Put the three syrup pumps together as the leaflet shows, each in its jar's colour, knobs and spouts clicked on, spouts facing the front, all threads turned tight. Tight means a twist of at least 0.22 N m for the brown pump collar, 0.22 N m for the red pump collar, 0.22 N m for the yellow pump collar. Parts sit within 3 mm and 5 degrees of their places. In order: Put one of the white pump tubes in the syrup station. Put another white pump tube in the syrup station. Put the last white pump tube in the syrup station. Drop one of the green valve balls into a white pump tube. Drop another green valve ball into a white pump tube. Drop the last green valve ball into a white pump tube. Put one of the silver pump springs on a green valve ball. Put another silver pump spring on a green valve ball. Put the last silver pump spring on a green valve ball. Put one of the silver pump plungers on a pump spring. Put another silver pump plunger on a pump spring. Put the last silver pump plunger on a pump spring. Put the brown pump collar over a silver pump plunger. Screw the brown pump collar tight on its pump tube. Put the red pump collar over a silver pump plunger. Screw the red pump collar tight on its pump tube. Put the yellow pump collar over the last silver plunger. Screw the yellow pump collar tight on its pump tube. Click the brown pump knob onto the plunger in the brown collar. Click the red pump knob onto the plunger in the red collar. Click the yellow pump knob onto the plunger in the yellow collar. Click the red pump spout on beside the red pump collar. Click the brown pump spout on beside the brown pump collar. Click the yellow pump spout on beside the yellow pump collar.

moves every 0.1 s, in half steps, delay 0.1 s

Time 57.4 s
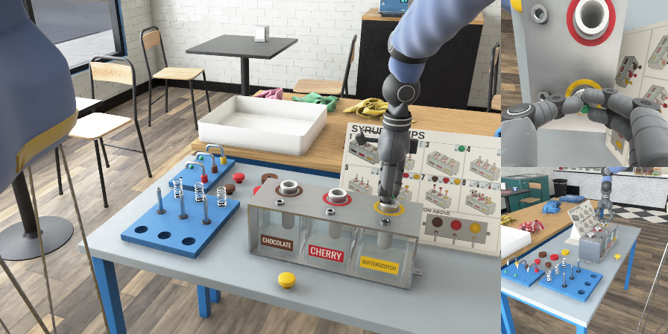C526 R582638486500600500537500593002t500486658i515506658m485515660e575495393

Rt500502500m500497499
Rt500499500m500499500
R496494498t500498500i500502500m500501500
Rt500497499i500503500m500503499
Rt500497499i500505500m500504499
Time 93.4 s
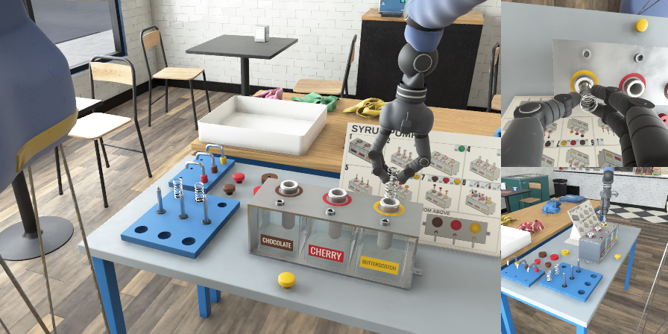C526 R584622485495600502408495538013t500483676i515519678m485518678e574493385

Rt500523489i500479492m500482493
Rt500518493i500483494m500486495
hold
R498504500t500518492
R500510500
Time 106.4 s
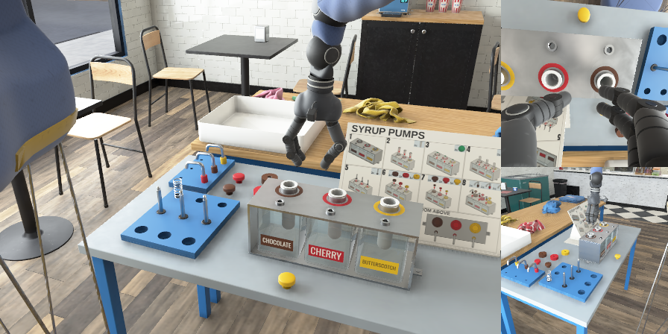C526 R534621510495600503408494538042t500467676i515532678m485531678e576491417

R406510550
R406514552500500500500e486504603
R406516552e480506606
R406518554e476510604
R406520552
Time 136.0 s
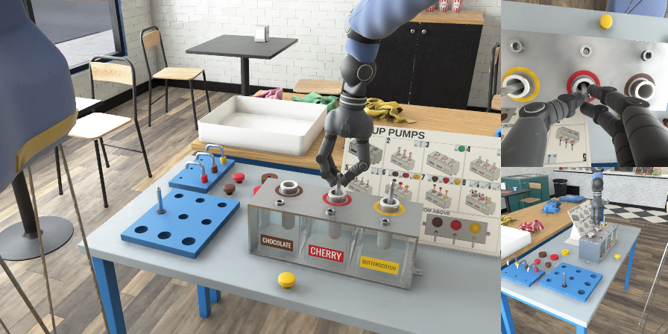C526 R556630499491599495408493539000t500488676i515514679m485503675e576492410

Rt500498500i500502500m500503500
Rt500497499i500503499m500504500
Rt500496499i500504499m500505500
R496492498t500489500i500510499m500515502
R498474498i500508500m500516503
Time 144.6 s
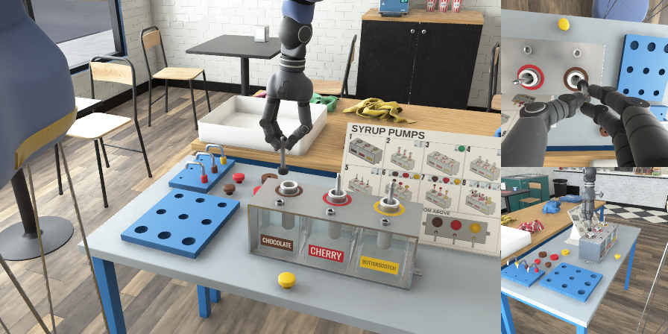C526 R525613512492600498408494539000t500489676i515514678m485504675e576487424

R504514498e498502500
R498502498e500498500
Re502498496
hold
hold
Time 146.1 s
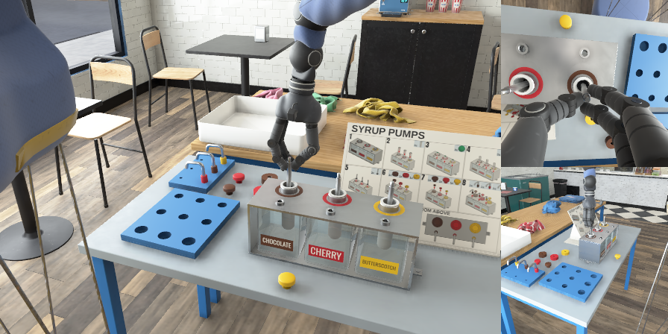C526 R527627511489599495408491539000t500488677i515513678m485504675e575491428

R498516498
hold
hold
hold
Rt500504498i500492497
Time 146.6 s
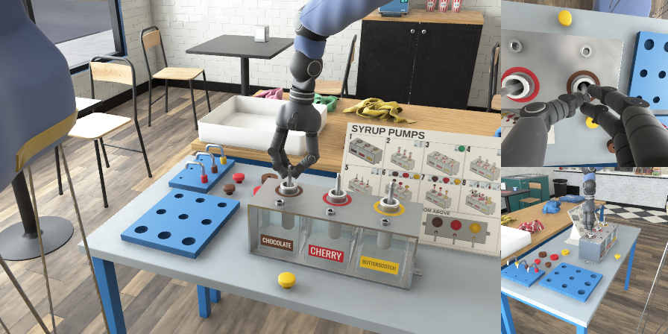C526 R527630511489599495408491539000t500488677i515513678m485504675e575492429

R498496498t500499500i500499500m500499500
Rt500498500i500501500m500502500
Rt500498500i500503500m500504500
Rt500497499i500504499m500505500
R496492498t500492499i500508499m500511501
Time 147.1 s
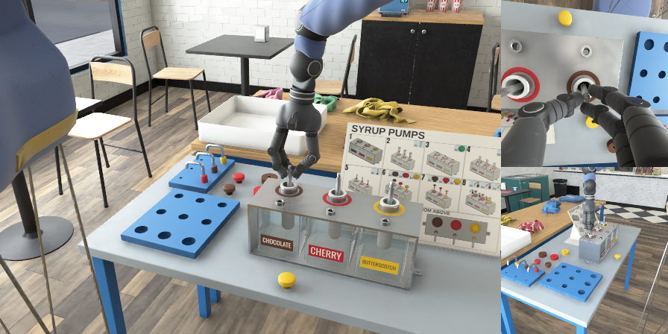C526 R527630511489599496408491539002t500486677i515516679m485506675e575492429

R496474498t500485500i500515499m500520502e502490496
R496456500t500479500i500520500m500526502e503482492
R495452512500498500500t500475500i500524500m500529502
R494460527500496498500t500481500m500522501
R490482555500494498500
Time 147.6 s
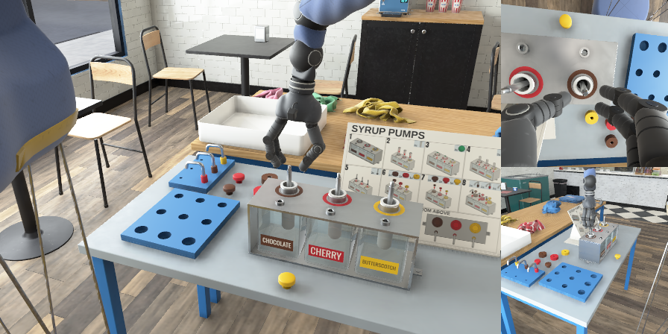C526 R526622513489599496408491538057t500459676i515540678m485537678e575489429

R486502579502492498500m500506500
R481518596502490498500e476500602
R482528598502488496500
R482532598504488496500
R481536594504490496500
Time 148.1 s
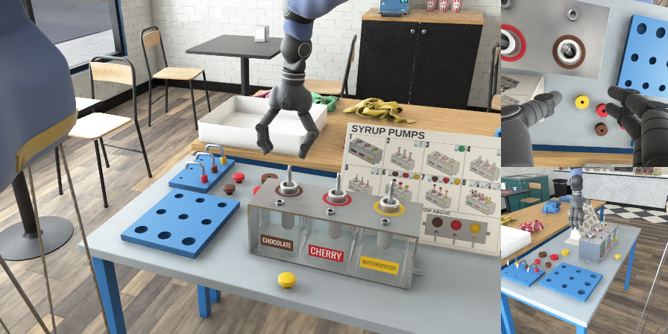C526 R523626536491600495405493529071t500452676i515546678m485546678e569489456

R483538592504490496500e461520595
R483542594504488496500
R483544594504488496500
R483546594506490498500e453532586
R483550592506490498500e448532582
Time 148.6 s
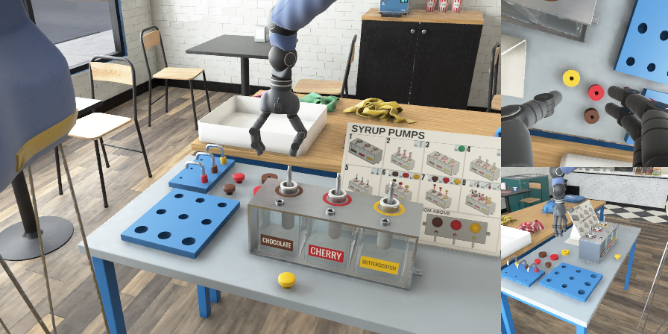C526 R519638562495600496402495519071t500452676i515546678m485546678e557496481

R485552587506490496500e444538581
R484558583504488496500e438542579
R486564577504488496500
R489570567506490496500
R492572551506492496500
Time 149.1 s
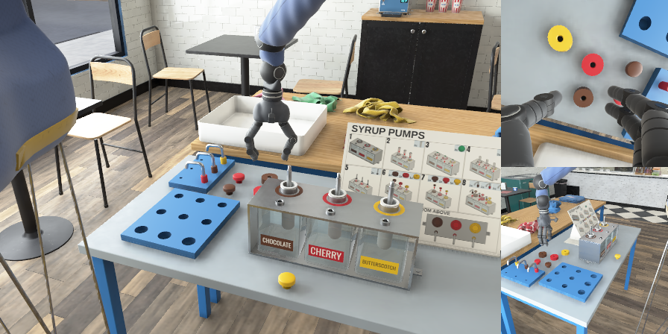C526 R516655585497600498400497509071t500452676i515546678m485546678e540507502

R494562527504492496500
R497544508
R500522500
hold
hold
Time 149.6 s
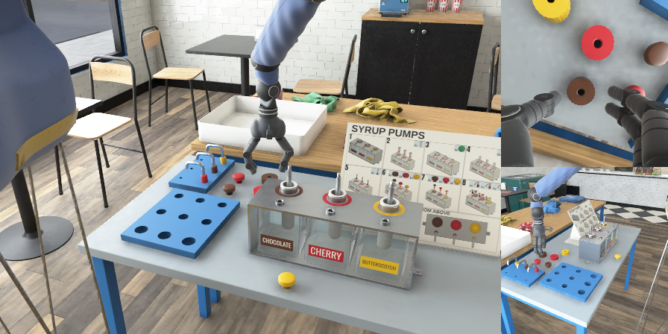C526 R515668591499600499400499505071t500452676i515546678m485546678e535514507

hold
R502506500t500504500i500496500m500496500
R506518500t500505500i500495500m500495500
R508526499t500505500m500495500
R506528500t500505500i500495500m500495500e483524509
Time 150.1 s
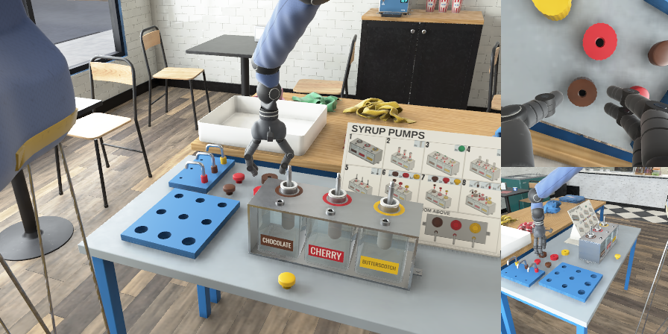C526 R516670591499600500400499505064t500456676i515543678m485542678e533517507

R502526498t500505500i500495500m500495500e483520509
R498518498t500505500i500495500m500495500
Rt500505500i500495500m500495500
R498498498t500505500i500495500m500495500
R498496498t500505500i500495500m500495500
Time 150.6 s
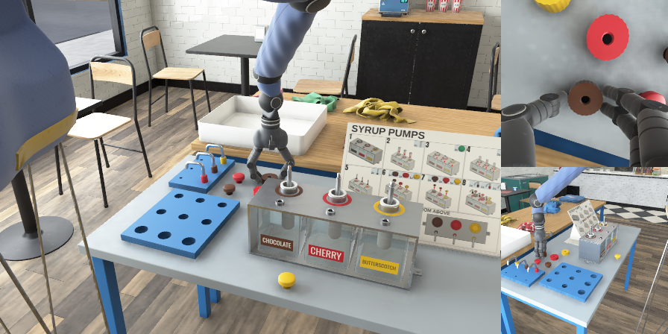C526 R517676591499600500400499505051t500463677i515536678m485536678e532519508

Rt500501500i500499500m500499500
Rt500508498i500495499m500494499
Rt500515495i500489497m500489497
Rt500520494i500485496m500485496
Rm500485496
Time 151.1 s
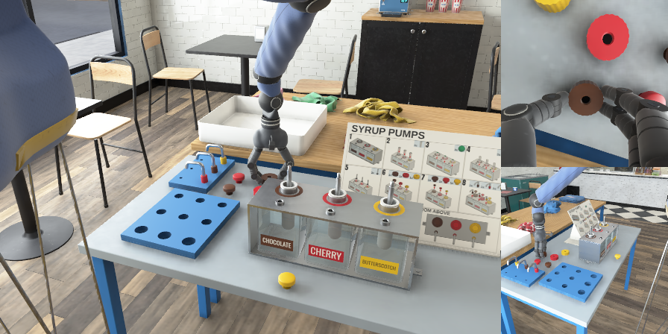C526 R517676591499600500400499505046t500466676i515535678m485534678e532519508

R498492498500498500500t500519495i500484497m500484496
R498472498500494500500
R498448498500488500500
R500422494500476500500
R501404486500468500500
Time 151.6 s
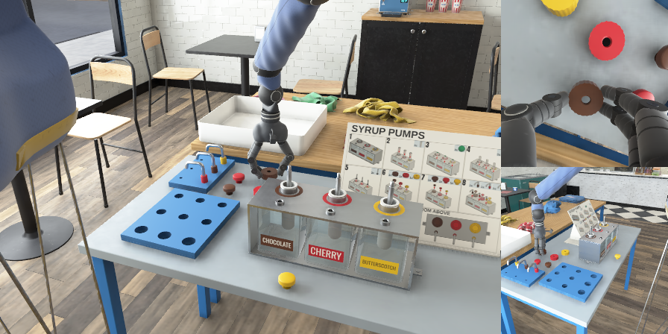C526 R517667591499600500400499494046t500466676i515534678m485534678e535512507

R501394482500466500500e527422486
R500394474498464500500e525420484
R499396466498462500500e530430474
R503400458498464500500e541452455
R504406448498464502500
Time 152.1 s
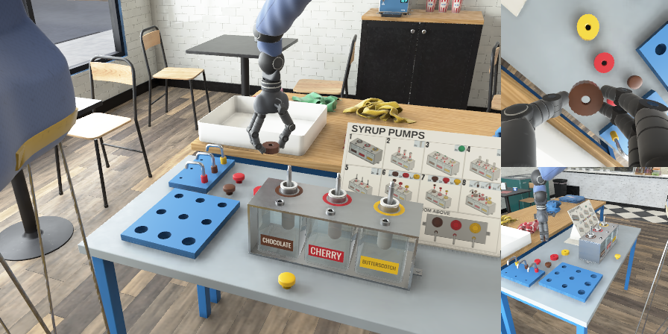C526 R518639584500600500408500462046t500466676i515534678m485534678e546492497

R505412439498462502500
R504418429498462500500
R504424421498464500500
R505432415498464500500e544474422
R507440411498464500500e544492418
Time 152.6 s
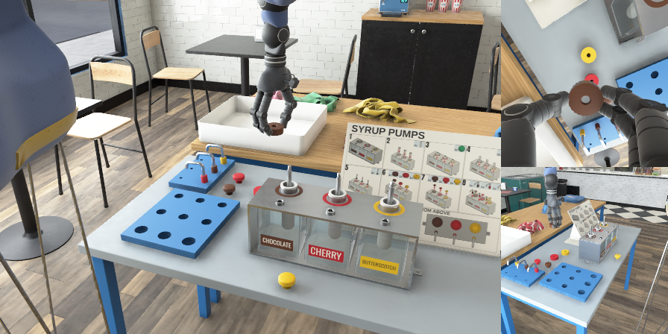C526 R520619565500600501426500433046t500466676i515534678m485534678e558478478

R509448405496464500500
R508454403496462500500
R508462399498462500500
R508464397498464500500
R508472395498464500500e529496407
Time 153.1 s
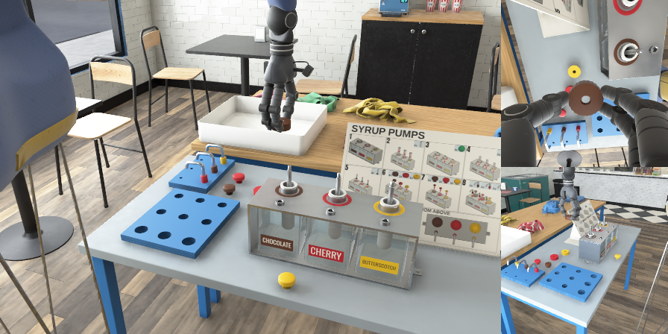C526 R523607538500600500453500412046t500466676i515534678m485534678e569475453

R508480395498464500500e527500404
R508494397498464500500e523512406
R506512403498464500500
R504534425498468500500e515542433
R504550448498472500500e509544459
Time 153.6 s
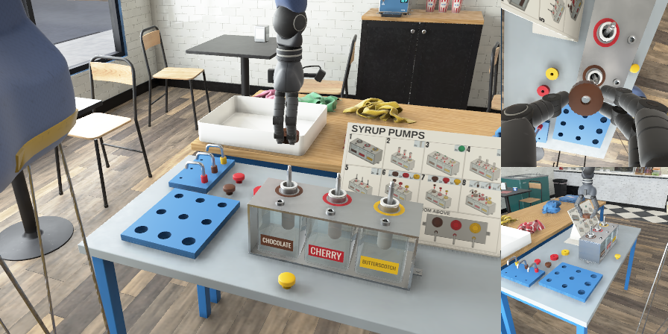C526 R525609513500600500485500401046t500466676i515534678m485534678e575480429

R500552472496480500500e505536486
R497542488498488500500e502526498
R496522496500494500500e502522494
R498502498e501508492
hold
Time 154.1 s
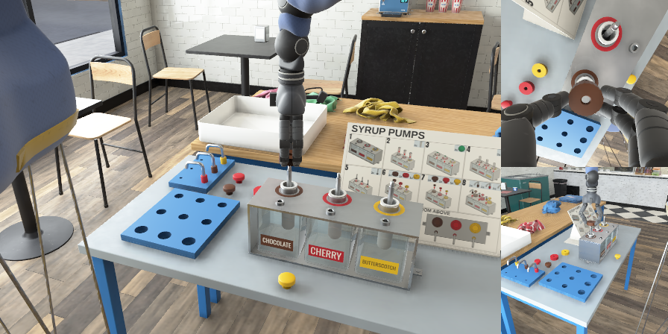C526 R525618510500600499495499400046t500466676i515534678m485534678e575486427

hold
R496504498
R496512502502500500500
R496520502
R498526500e502522498
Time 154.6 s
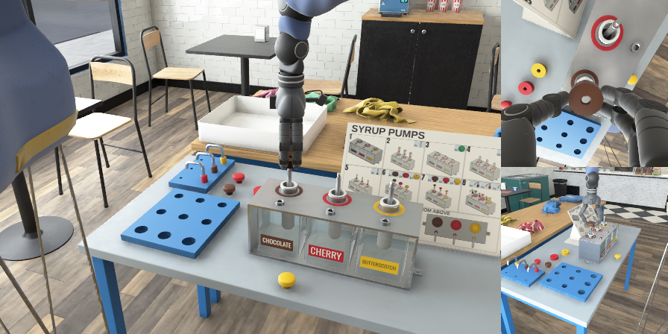C526 R525621510500600500495500400046t500466676i515534678m485534678e575487428

R498532498e502530496
R498538496
R496544496
R496546500
R498536500
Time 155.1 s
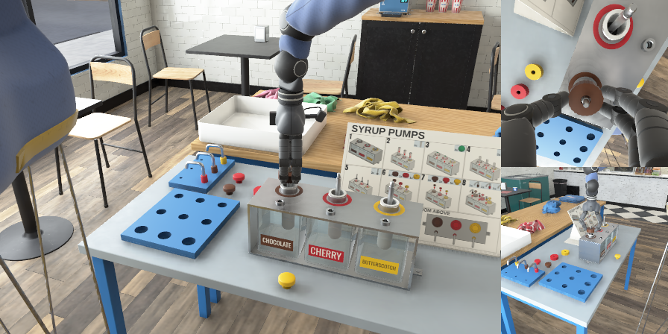C526 R525633510500600499495499400046t500466676i515534678m485534678e575493431

R496520498
R498506498
hold
hold
R498500498502540500500
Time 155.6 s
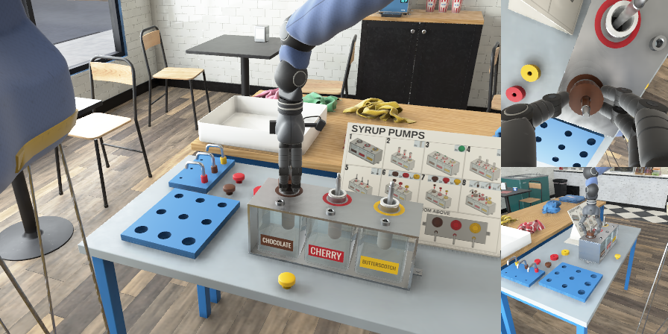C526 R525636510500600500495500400046t500466676i515534678m485534678e574494432

R498500498502580500500e500504494
R500500498500594500500
R498500498500596500500
R498500498500598498500
R498500498500598498500e502508494
